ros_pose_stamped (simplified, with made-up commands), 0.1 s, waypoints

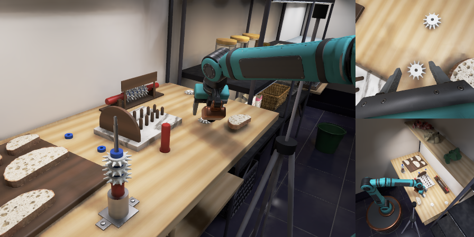R 535 -336 40, 22 -41 -88, -89 -46 0, 72. Base. Camera 287 556 430, 34 -84 -42, -92 -40 6
pose: {position: {x: 0.5349, y: -0.3360, z: 0.0399}, orientation: {x: 0.830, y: -0.503, z: 0.206, w: 0.123}}
gripper: {position: 0.0718}
base: {forward: 0.0000, left: 0.0000, turn_left: 0.000}

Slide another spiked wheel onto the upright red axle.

pose: {position: {x: 0.5349, y: -0.3360, z: 0.0179}, orientation: {x: 0.830, y: -0.504, z: 0.206, w: 0.123}}
base: {forward: -0.0002, left: 0.0002, turn_left: 0.000}
